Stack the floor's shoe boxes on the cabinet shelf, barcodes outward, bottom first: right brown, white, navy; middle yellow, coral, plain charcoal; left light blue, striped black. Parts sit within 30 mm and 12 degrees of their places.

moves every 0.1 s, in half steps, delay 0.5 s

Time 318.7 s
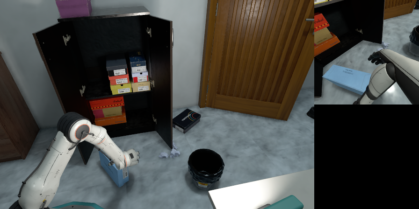C534 R423763475442573537571522567136t521474669i530659671m506660671r483660666l460657639e411616392

R491552502
R487542509
R488530507
R491518503
R495508503
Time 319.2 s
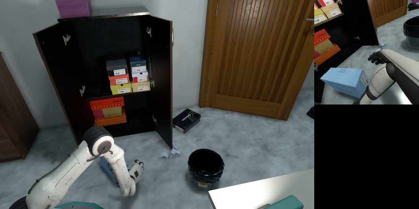C534 R430775464441558557574511566136t521474669i530659671m506660671r483660666l460657639e431634391

R499502502
hold
hold
R498500501i500499500m500499500r500501500l500499501
R490510512t500505503i500494503m500495503r500497503l500495504
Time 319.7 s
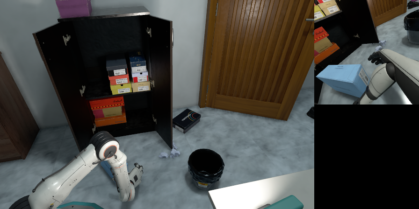C534 R427784465441557558574510566136t521474669i530659671m506660671r483660666l460657639e433646395

R481520521t500508505i500492505m500492505r500494505l500492505
R472528529t500511506i500489506m500489506r500488506l500490507
R472532531t500510505i500488505m500488504r500487504l500492505
R475528528502502499500t500511503i500488502m500488501r500487502
R479520521t500510502m500495500r500494500l500494503
R480516517i500497500m500495500r500496500l500498501
